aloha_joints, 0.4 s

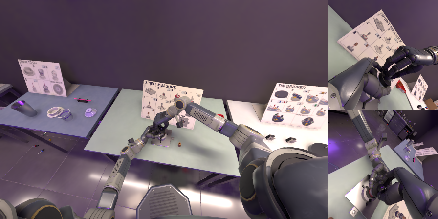R joints 38 53 -83 83 79 -66 -50, 465 -48 120, 0 -1 -100, 8 100 -1, 20, tips 14 28 124, 24 63 126, 6 63 125, -10 42 56, -22 41 51. L joints 25 4 -38 62 119 -47 -36, 464 -45 96, -1 -100 0, -100 1 0, 27, tips 16 -18 124, 16 -75 126, 7 -45 62, -10 -43 56, -22 -42 50. Torso joints 722. Base. Head -9 50. Camera 109 -12 730, 64 -10 -76, -15 -99 0
[0.435, 0.063, -0.667, 1.078, 2.070, -0.827, -0.632, 0.29, 0.016, -0.018, 0.124, 0.016, -0.075, 0.126, 0.007, -0.045, 0.062, -0.010, -0.043, 0.056, -0.022, -0.042, 0.050, 0.663, 0.923, -1.442, 1.443, 1.379, -1.146, -0.864, 0.20, 0.014, 0.028, 0.124, 0.024, 0.063, 0.126, 0.006, 0.063, 0.125, -0.010, 0.042, 0.056, -0.022, 0.041, 0.051, 0.722, 0.000, 0.000, 0.000, -0.151, 0.868]

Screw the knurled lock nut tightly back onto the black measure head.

[0.434, 0.064, -0.667, 1.076, 2.072, -0.827, -0.632, 0.13, 0.016, -0.035, 0.121, 0.018, -0.056, 0.122, 0.007, -0.044, 0.063, -0.010, -0.043, 0.056, -0.021, -0.042, 0.050, 0.782, 0.711, -1.515, 1.740, 0.615, -1.103, 0.172, 0.05, 0.018, 0.047, 0.119, 0.022, 0.052, 0.123, 0.006, 0.056, 0.122, -0.011, 0.042, 0.056, -0.021, 0.041, 0.052, 0.722, 0.000, 0.000, 0.000, -0.153, 0.868]
